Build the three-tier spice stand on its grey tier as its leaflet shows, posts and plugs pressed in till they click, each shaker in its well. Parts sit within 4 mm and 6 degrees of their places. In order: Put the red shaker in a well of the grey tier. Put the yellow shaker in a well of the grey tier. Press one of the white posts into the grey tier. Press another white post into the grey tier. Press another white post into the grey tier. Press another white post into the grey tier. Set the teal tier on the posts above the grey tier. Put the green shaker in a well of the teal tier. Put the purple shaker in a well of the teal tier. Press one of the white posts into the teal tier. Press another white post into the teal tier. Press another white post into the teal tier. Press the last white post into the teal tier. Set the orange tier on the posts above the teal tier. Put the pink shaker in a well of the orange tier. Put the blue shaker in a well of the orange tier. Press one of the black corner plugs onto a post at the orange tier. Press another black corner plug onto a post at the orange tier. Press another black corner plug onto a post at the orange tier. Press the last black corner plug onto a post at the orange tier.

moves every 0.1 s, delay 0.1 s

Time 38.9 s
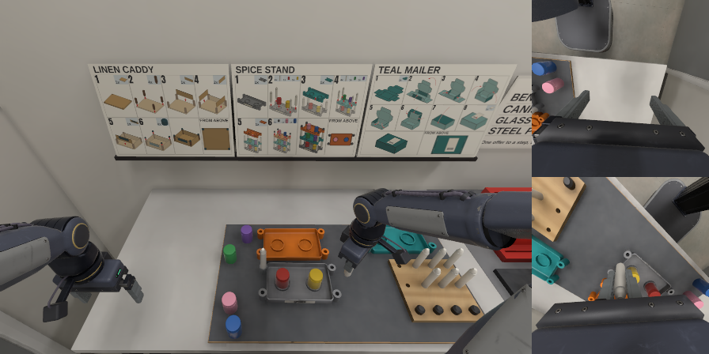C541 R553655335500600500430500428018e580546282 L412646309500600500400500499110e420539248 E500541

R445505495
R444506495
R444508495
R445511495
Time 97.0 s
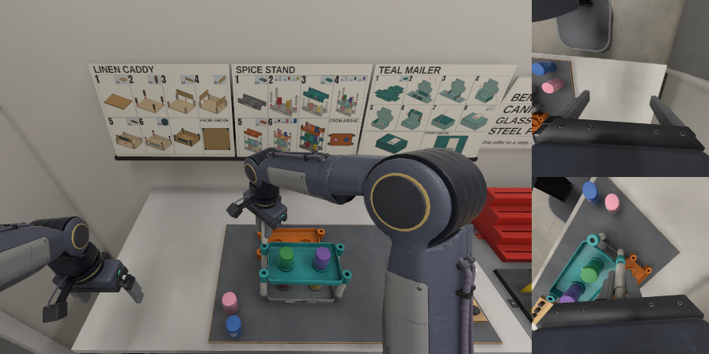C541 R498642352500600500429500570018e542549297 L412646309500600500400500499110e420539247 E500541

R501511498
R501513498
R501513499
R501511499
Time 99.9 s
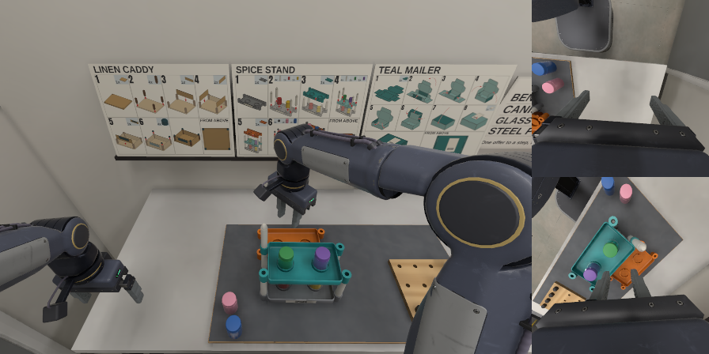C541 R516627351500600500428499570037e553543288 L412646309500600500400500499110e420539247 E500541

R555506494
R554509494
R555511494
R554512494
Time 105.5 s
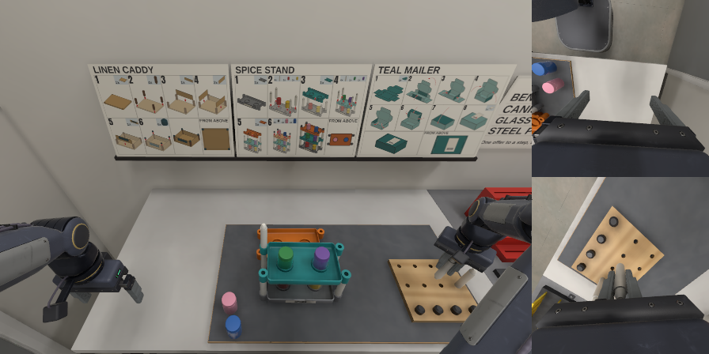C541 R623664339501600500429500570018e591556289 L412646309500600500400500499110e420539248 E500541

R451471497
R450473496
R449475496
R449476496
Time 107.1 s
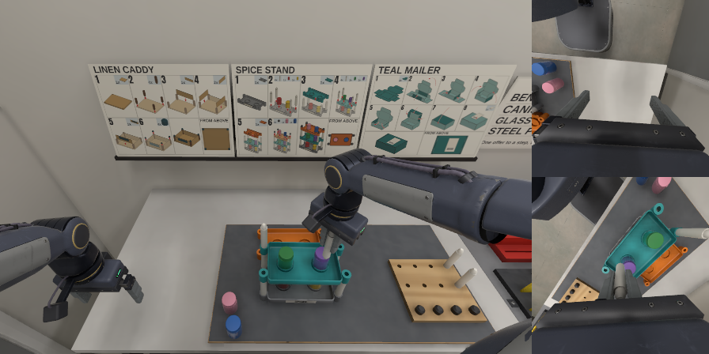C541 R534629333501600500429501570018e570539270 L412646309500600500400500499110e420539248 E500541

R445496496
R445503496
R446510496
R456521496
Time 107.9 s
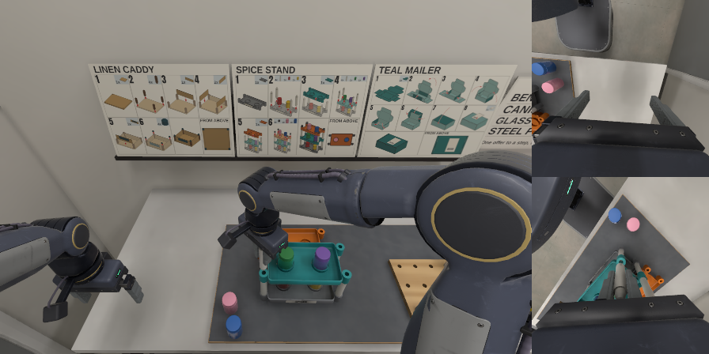C541 R497640331501600500428501570018e549542286 L413646309500600500400500499110e421539248 E500541

R501503499
hold
hold
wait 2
R503500499
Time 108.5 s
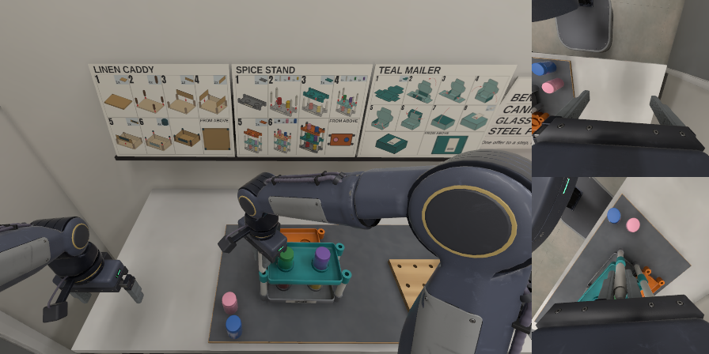C541 R497642331500600500428500570018e547542287 L412646309500600500400500499110e420539248 E500541

hold
hold
hold
R501501501
R502502503
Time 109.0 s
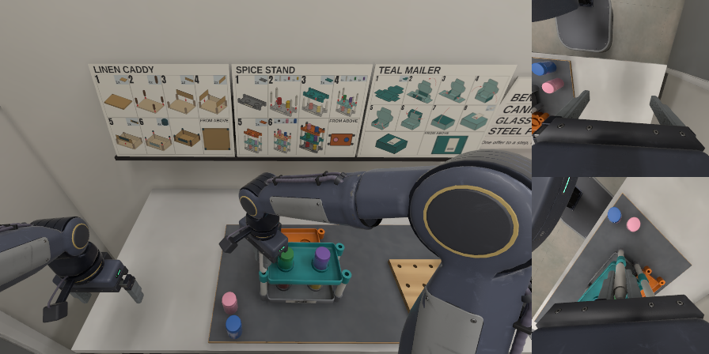C541 R497642331500600500428500570018e548542287 L412646309500600500400500499110e420539248 E500541

R502503502
R501504500
R501507499
R501511498
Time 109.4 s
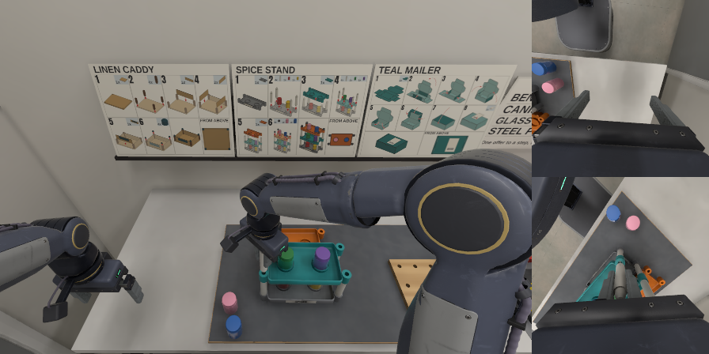C541 R498644332500600500428500570018e547543288 L412646309500600500400500499110e420539248 E500541

R501513499
R501513499
R501510499
R501508499
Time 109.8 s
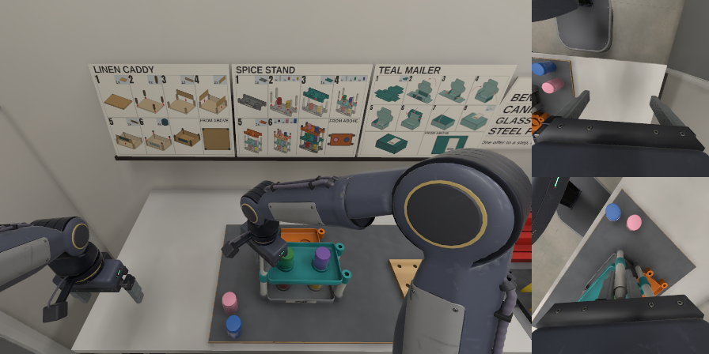C541 R498649332500600500428500570018e545544290 L412646309500600500400500499110e421539248 E500541

hold
R501507500
R501501500
R501495499
R501494499
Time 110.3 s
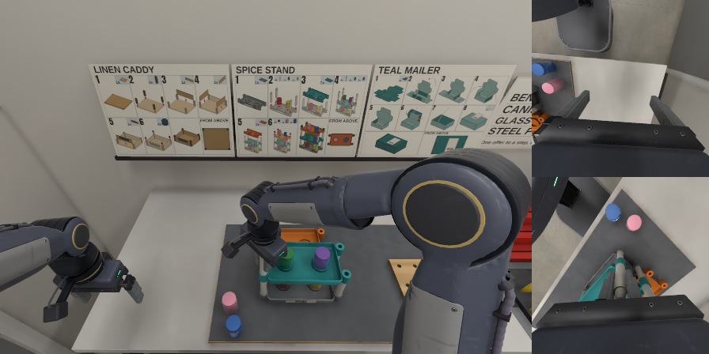C541 R498649332500600500428500570018e545544290 L412647309500600500400500499110e421539248 E500541

hold
hold
hold
hold
R501500500
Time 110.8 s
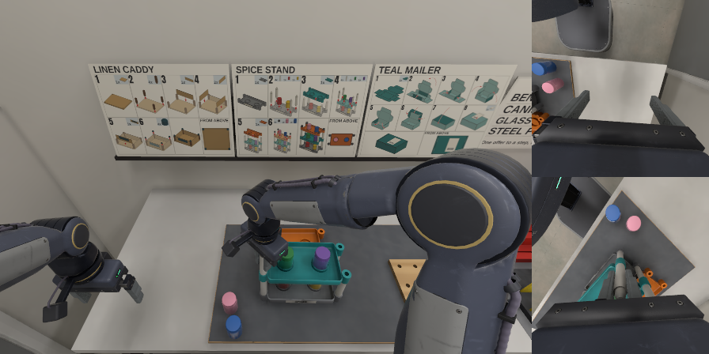C541 R498648332499600499428500570018e546544289 L412646309500600500400500499110e420539247 E500541

R501502500501500499515
R501502499
hold
hold
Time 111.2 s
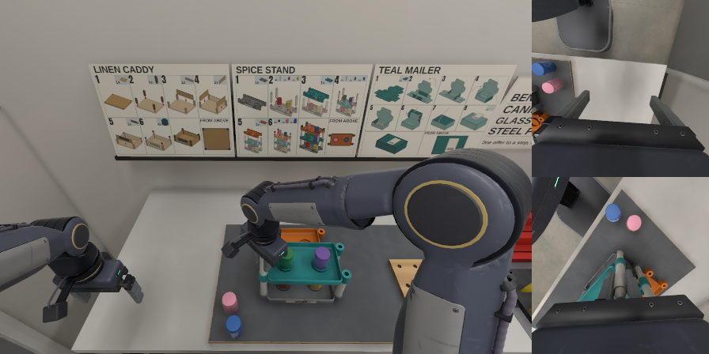C541 R498648332500600500428500570026e546544290 L412646309500600500400500499110e421539248 E500541

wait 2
R501498499
R501488499
R501475499
R504462499500499500500
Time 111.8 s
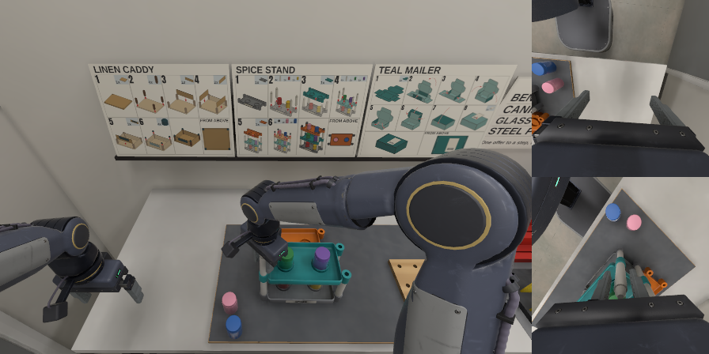C541 R498647332500600500428500570033e546543289 L412646309500600500400500499110e421539248 E500541

R510455500500497500504
R525462503500495500500
R541475506500494500500
R552487507500493500500
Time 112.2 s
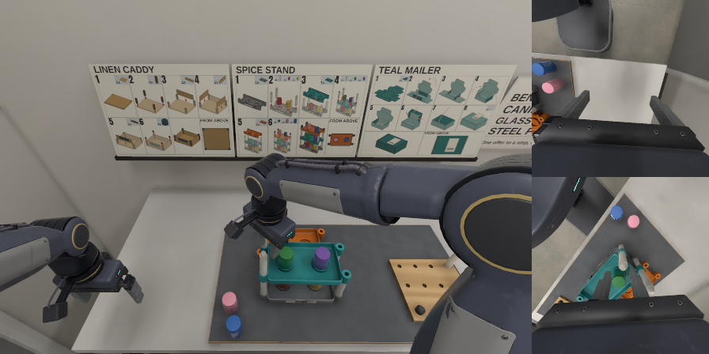C541 R502630333500600501426500567033e554540282 L413646309500600500400500499110e421539248 E500541

R555496507500492500500
R556501508500492500500
R555505507500492500500
R555507507500492499500
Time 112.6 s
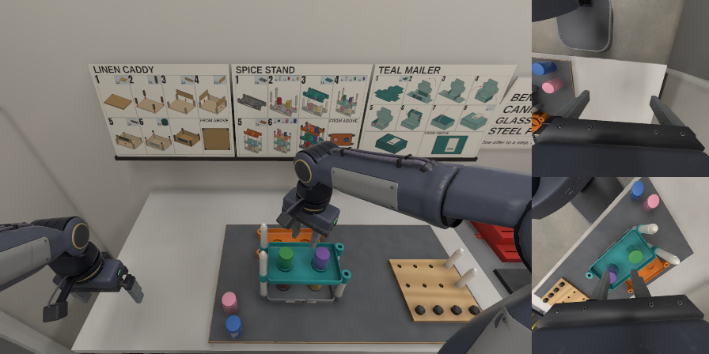C541 R525627336499600500419499558037e565539276 L412646309500600500400500499110e420539248 E500541

R555509507500493499500
R555510508500493499500
R553511507500492500500
R554512507501492500500
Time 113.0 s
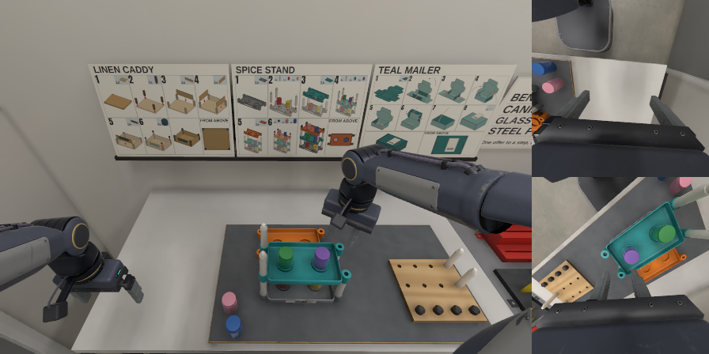C541 R548631340500600500413500549037e572540273 L412646309500600500400500499110e420539248 E500541

R555513507501492500500
R553513507500492499500
R553514508500493499500
R552515508500493499500
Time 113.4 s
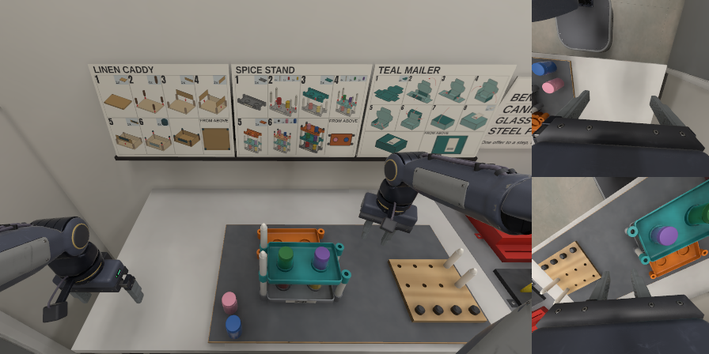C541 R571637344500600500407500538037e576542275 L412646309500600500400500499110e420539248 E500541

R553516507500492500500
R552515506501492500500
R553515507501493499500
R552516507500493499500
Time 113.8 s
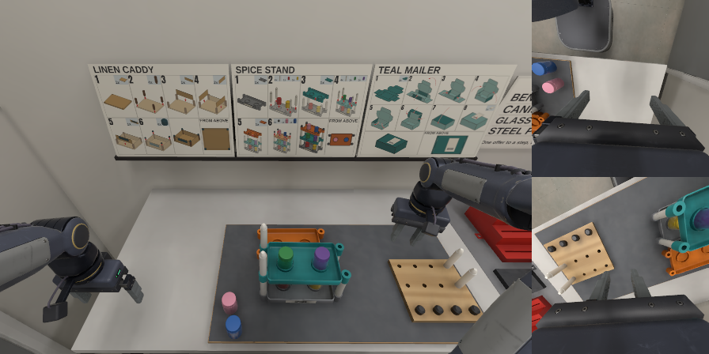C541 R594644348499600500404499527037e581546281 L412646309500600500400500499110e420539248 E500541

R552517507500492500500
R553517507501492500500
R552517507501492499500
R552518507500492499500
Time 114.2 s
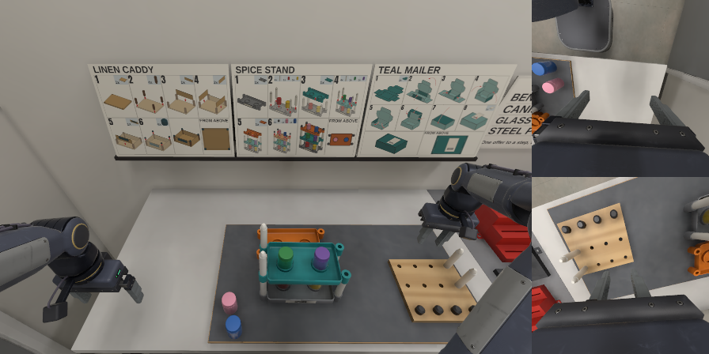C541 R616651351499600500401499516037e588554289 L412646309500600500400500499110e420539247 E500541

R551518508500493499500
R549517507501493500500
R544515506501493500500
R534512504500495499500
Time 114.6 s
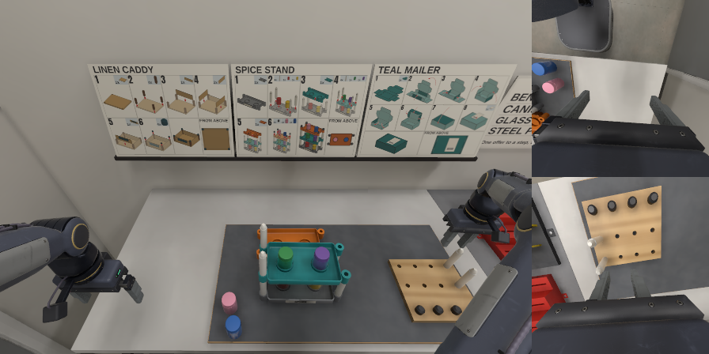C541 R638659355499600500400499505037e598567296 L412646309500600500400500499110e420539247 E500541

R523508503500497499500
R511503502
R503500500
hold
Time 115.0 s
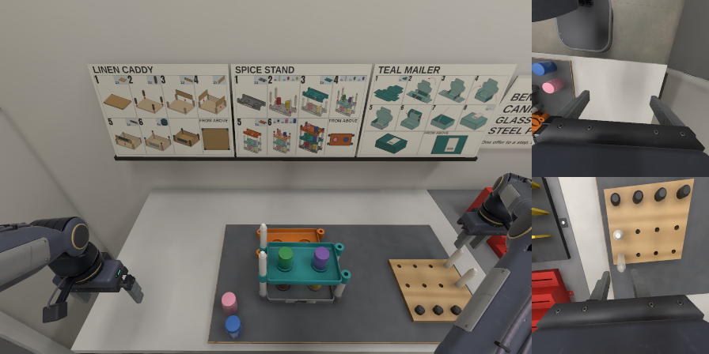C541 R649663357500600499400500500037e603576300 L412646309500600500400500499110e420539247 E500541

R499499499
hold
hold
R498499499
hold
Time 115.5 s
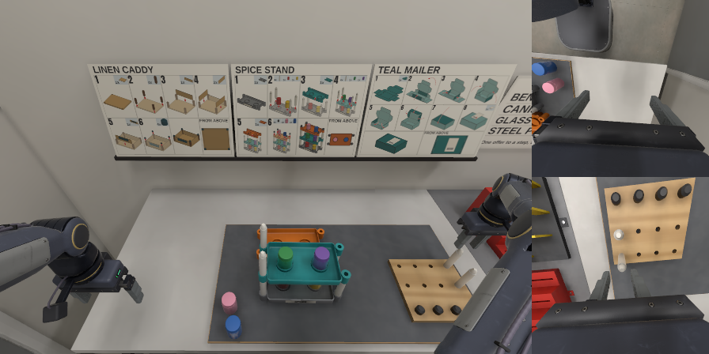C541 R649663357500600500400500500037e603576300 L412646309500600500400500499110e420539247 E500541

hold
hold
R498510497501499500500
R497522496
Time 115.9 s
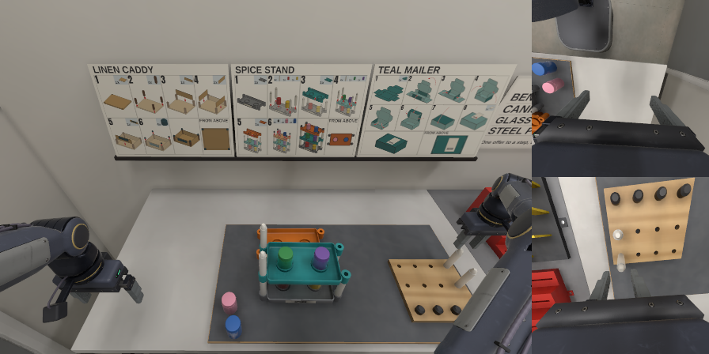C541 R649664357500600500400500500037e603576300 L412646309500600500400500499110e420539247 E500541

R498531497
R499534499500500500500
R500530499
R500522499
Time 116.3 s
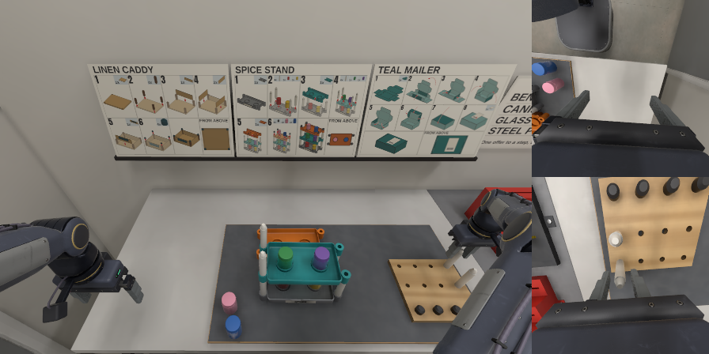C541 R648677356500600500400500499037e605580301 L412646309500600500400500499110e420539247 E500541

R499512499
hold
hold
R500499499500500500463
R500499499
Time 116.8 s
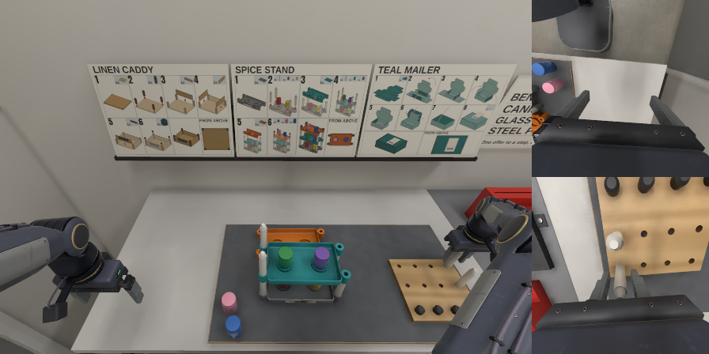C541 R648682356500600500400500499037e606583303 L412646309500600500400500499110e420539247 E500541

hold
hold
hold
hold
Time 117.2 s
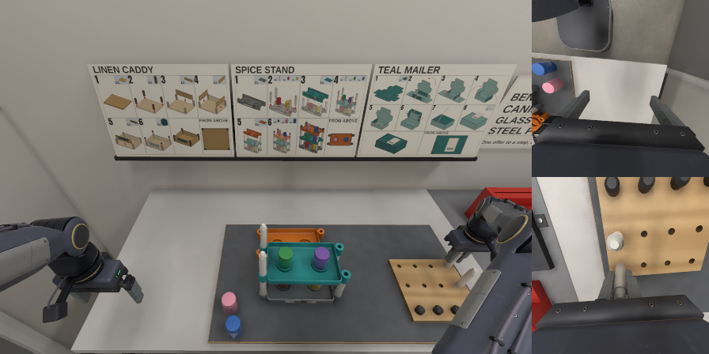C541 R648682356500600500400500499018e606584303 L412646309500600500400500499110e420539247 E500541

R499497499
R499488499
R497477499
R487468499
R475465498
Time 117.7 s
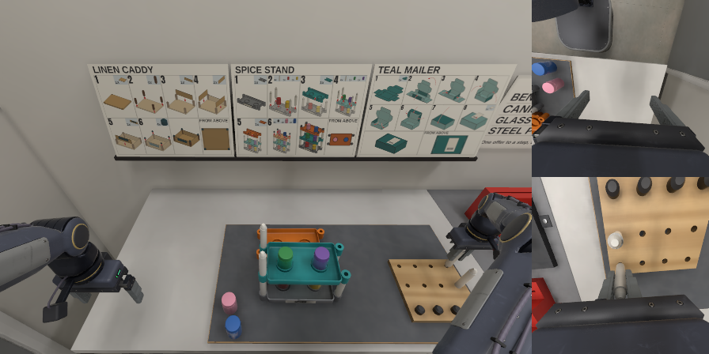C541 R648677356500600500400500499018e605581302 L412646309500600500400500499110e420539247 E500541

R464467497
R456470497
R452475497
R450477497
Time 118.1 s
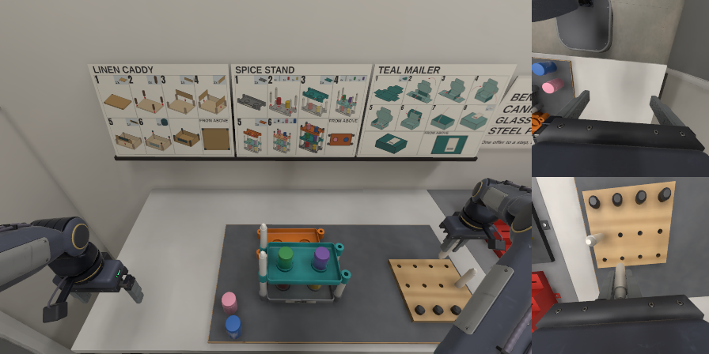C541 R634664355500600501400500499018e597567297 L412646309500600500400500499110e420539247 E500541

R449479497
R450481497
R448482497
R448483497
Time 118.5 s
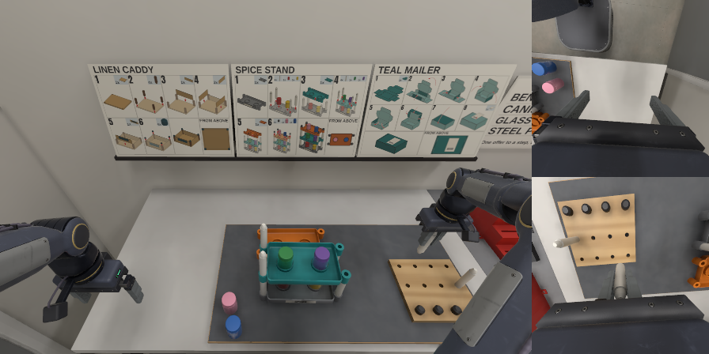C541 R613655354500600501400500499018e588555292 L412646309500600500400500499110e420539247 E500541

R448484497
R448484497
R449485497
R449487497
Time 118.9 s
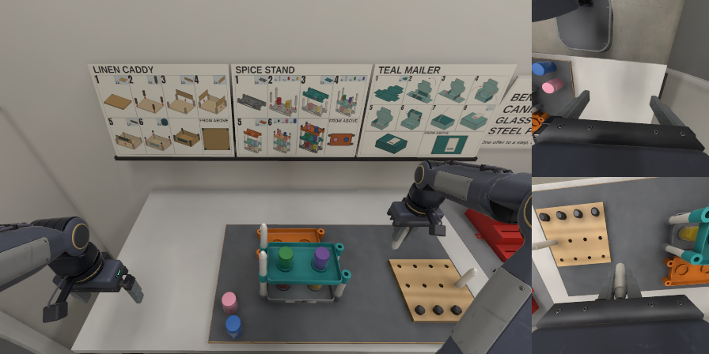C541 R591648353500600501400500499018e581549287 L412646309500600500400500499110e420539248 E500541

R447487497
R448488497e490496497
R450490497
R454493497
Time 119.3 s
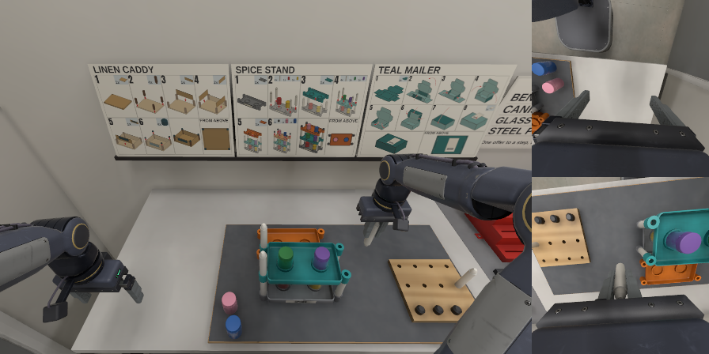C541 R569643352500600500400500499018e575545284 L412646309500600500400500499110e420539247 E500541

R465496498
R477500498
R488501498
hold
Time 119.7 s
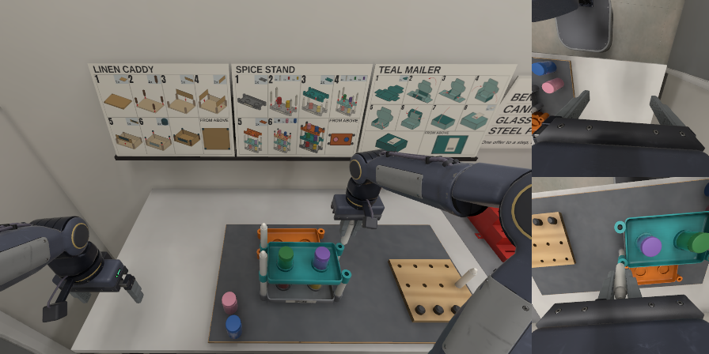C541 R553641351500600500400500499018e571544285 L412646309500600500400500499110e420539247 E500541

hold
hold
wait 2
R502500500
hold
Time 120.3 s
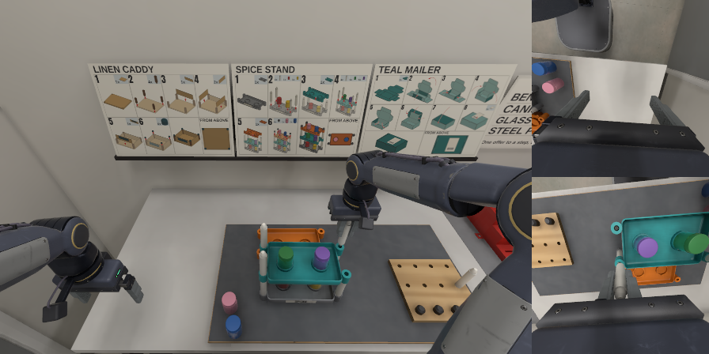C541 R552641351500600500400500499018e571544285 L412646309500600500400500499110e420539247 E500541

hold
hold
R501501500
R502502501
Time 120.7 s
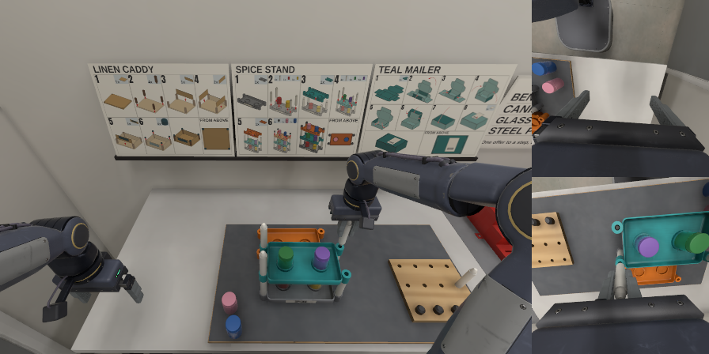C541 R553642351500600500400500499018e571545285 L412646309500600500400500499110e420539247 E500541

R502504501
R501506500
R500509499
R500512499
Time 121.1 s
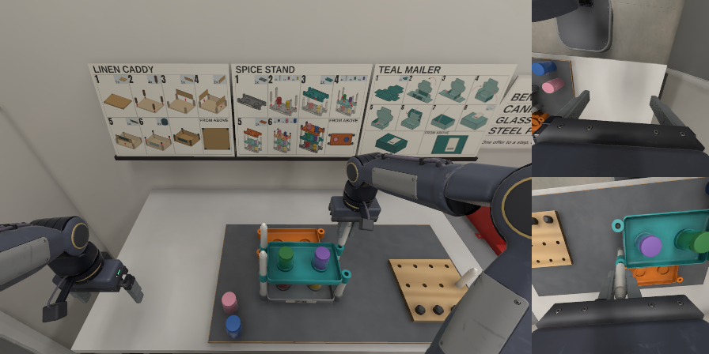C541 R553644352500600500400500499018e571545287 L412646309500600500400500499110e420539247 E500541

R501514499
R501513499
R501509499
R501508499
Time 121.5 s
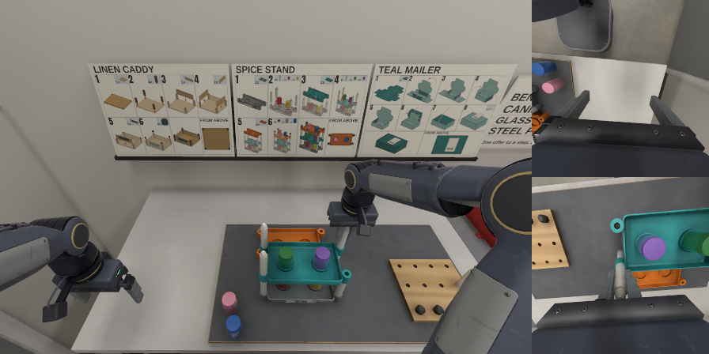C541 R553649352500600500400500499018e571546289 L412646309500600500400500499110e420539248 E500541

R501509499
R501508499
R501502499
R501496499
R501495499
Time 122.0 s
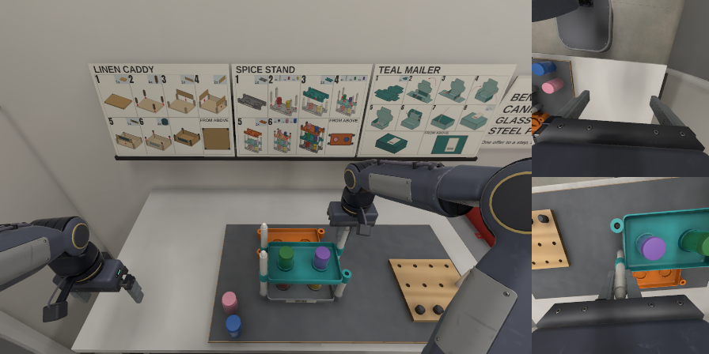C541 R553648352500600500400500499018e571546289 L412646309500600500400500499110e420539248 E500541

hold
hold
hold
hold
hold
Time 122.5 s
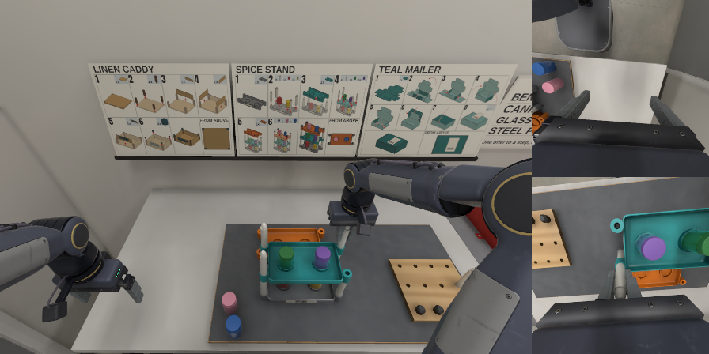C541 R553648352501600501400501499018e571546288 L412646309500600500400500499110e420539247 E500541

R501500499
R501502499500500501515
R501502499
hold
hold
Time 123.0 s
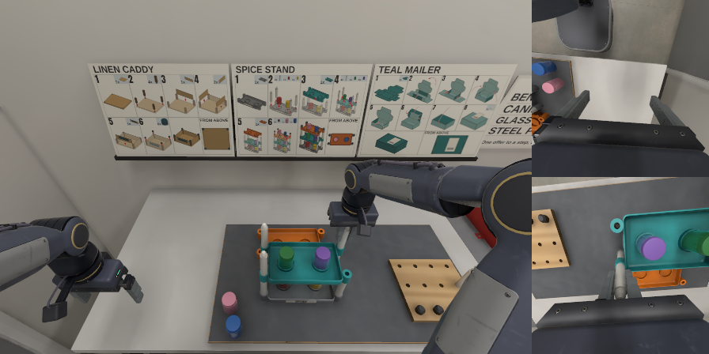C541 R553648352500600500400500499018e571546289 L412646309500600500400500499110e420539247 E500541

hold
hold
R500498499
R500488499
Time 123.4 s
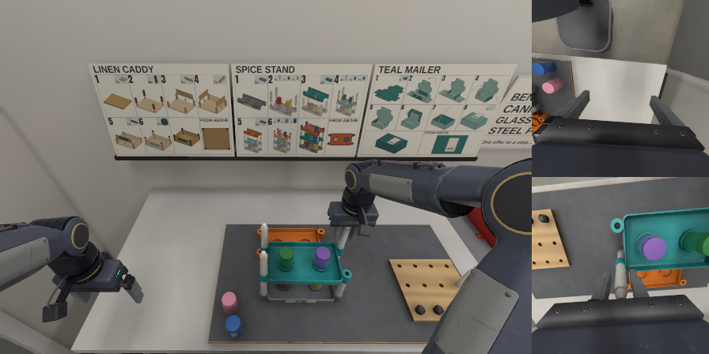C541 R553648352500600500400500499033e571546289 L412646309500600500400500499110e420539247 E500541

R500476499
R502462498
R506455498500500500504
R519462496
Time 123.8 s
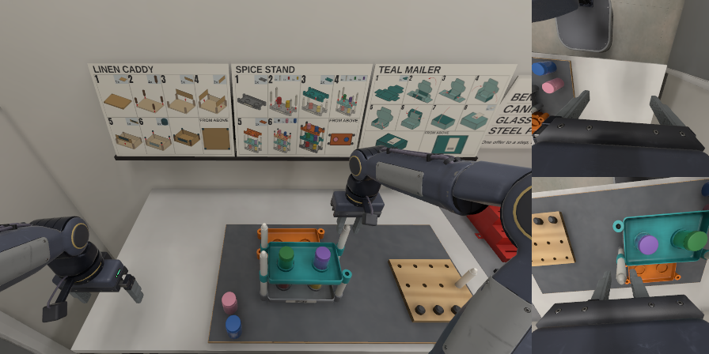C541 R554637352500600501400500499033e571544284 L412646309500600500400500499110e420539247 E500541

R534473495
R546489493
R552500493
R552509492
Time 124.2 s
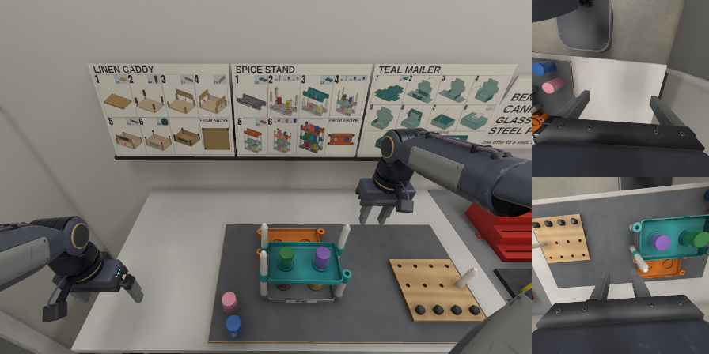C541 R569627350500600501400500499037e575542277 L412646309500600500400500499110e420539247 E500541

R552513492
R550516492500500500500
R550518493
R550520493
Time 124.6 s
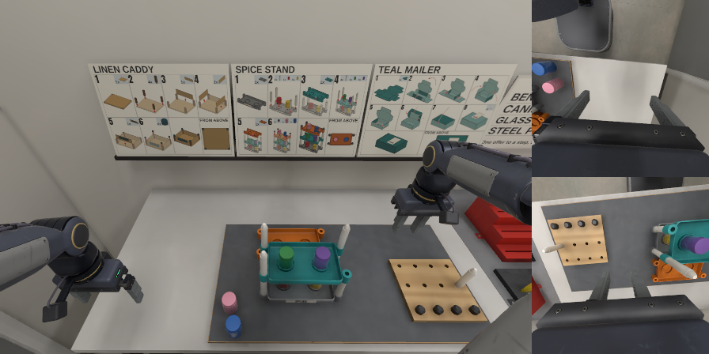C541 R591634347499600500400499499037e580544276 L412646309500600500400500499110e420539247 E500541

R548521493
R549522492
R548522493
R548523493
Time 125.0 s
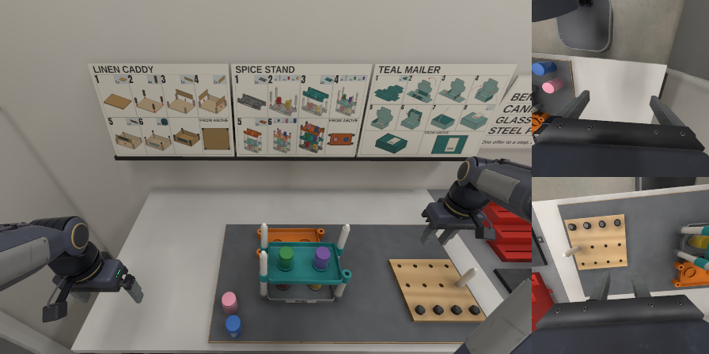C541 R612643345499600500400499499037e585547280 L412646309500600500400500499110e420539247 E500541

R548524493
R546524493
R547525493
R544524493
